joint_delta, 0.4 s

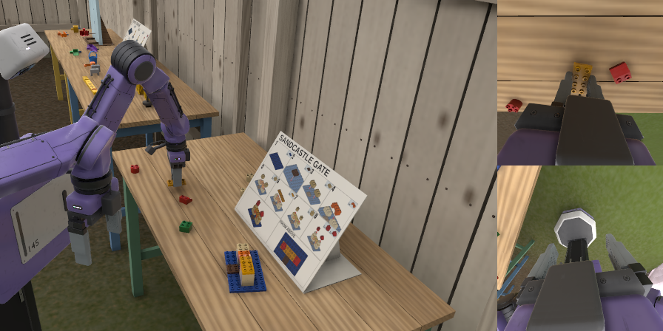R joints 152 40 68 116 -5 -110 103, 341 -110 1011, 0 0 -100, 0 -100 0, 94. L joints 157 8 -66 131 43 -42 -48, 205 532 780, 0 1 -100, 54 -84 0, 31. Torso joints 572. Base. Camera 779 -699 1551, -22 86 -46, 96 28 6

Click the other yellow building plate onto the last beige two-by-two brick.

R500502500502499501500500 L474469638439474474491490 B500500500
